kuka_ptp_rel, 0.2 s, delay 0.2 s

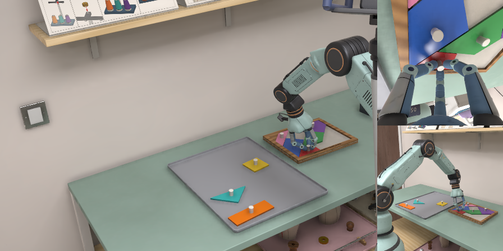R joints 2 41 83 -21 56 120, 535 -101 40, -11 -30 -95, -31 -89 32, 13, tips 0 -15 147, 14 8 147, -11 7 147. Torso joints 267. Base. Camera -688 1005 965, 80 -40 -45, -49 -87 -9

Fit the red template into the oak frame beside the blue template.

PTP_REL {A1 -0.16, A2 -1.60, A3 0.64, A4 0.56, A5 -0.12, A6 -0.42}
GRIP(47.6)
SET_thumb({thumb_x 0.0, thumb_y -6.2, thumb_z 0.3})
SET_index({index_x 4.9, index_y 3.4, index_z 0.3})
SET_middle({middle_x -6.3, middle_y 4.2, middle_z -0.1})
